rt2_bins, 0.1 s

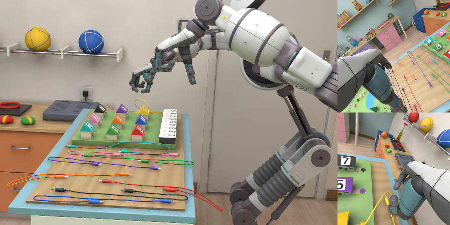R 652 -296 129, 6 9 -99, 87 -49 0, 8, tips 24 38 134, 26 78 136, 9 54 92. L 429 499 387, 0 0 -100, -100 0 0, 83, tips 21 14 152, 22 -125 154, 8 -55 93. Base. Camera 307 1909 688, 8 -96 -28, -99 -10 5

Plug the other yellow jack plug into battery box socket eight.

0 127 128 125 130 127 115 238 128 128 128 128 128 128 128 128 128 128 128 128 128 128 128 77 128 128 128 128 128 128 128 128 128 128 128 128
